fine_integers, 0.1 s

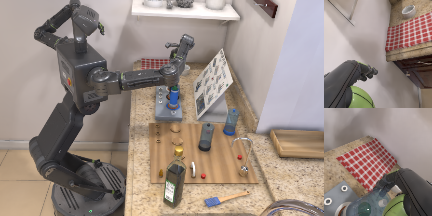R 553 -93 192, -2 -1 -100, 28 96 -1, 51, tips 15 10 125, 24 75 126, 5 75 126, -10 42 56, -22 42 51. L 260 405 250, 0 -1 -100, -100 0 0, 96, tips 15 12 123, 21 -106 124, 4 -106 125, -13 -107 122, -28 -104 102. Base. Camera -466 -1403 1022, 48 67 -57, 83 -55 7
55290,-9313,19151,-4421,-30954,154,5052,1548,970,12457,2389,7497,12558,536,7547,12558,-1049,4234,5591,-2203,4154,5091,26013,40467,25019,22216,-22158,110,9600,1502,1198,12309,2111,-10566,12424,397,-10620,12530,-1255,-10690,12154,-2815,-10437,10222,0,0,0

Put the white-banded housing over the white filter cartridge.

55297,-9362,17424,-4429,-30969,133,3562,1834,4706,11642,2180,5593,12125,529,5570,11915,-1071,4256,5571,-2159,4154,5080,26026,40443,25002,22218,-22160,110,9600,1500,1195,12310,2112,-10563,12425,397,-10617,12531,-1257,-10692,12153,-2816,-10435,10223,15,-1,-1
